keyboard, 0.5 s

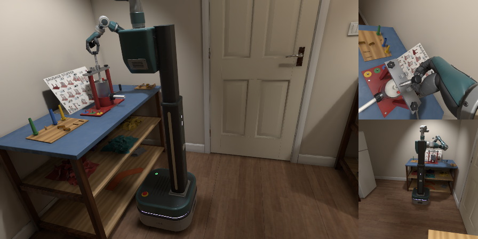R -618 181 1581, -2 100 1, -97 -2 -23, 16, tips 15 30 124, 23 62 125, 6 60 125, -10 43 56, -22 42 51. Base. Camera 1349, -3 43 90, 100 7 0

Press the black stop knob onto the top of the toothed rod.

> r10 x15
